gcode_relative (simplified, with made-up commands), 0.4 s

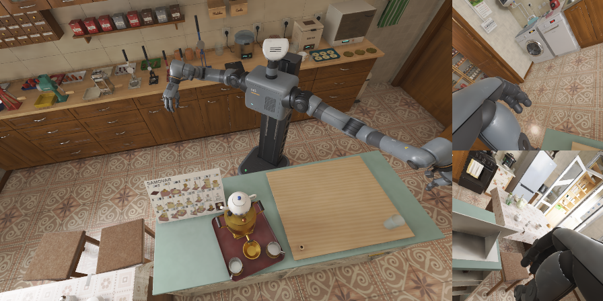R 502 -374 455, 18 3 -98, 97 17 18, 28, tips 17 25 123, 26 69 125, 6 69 124, -13 40 67. L 272 896 412, 0 13 -99, -1 -99 -13, 71, tips 16 -3 124, 28 -90 125, 6 -90 125, -13 -40 66. Base. Camera 1031 456 1238, -45 -40 -80, -59 81 -8

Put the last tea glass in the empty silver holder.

T1 G91 G1 X0.0 Y0.0 Z0.0 A0.0 B0.0 C0.0 S27.7
T2 G91 G1 X3.8 Y0.5 Z-104.3 A4.0 B-0.4 C5.7 S71.3
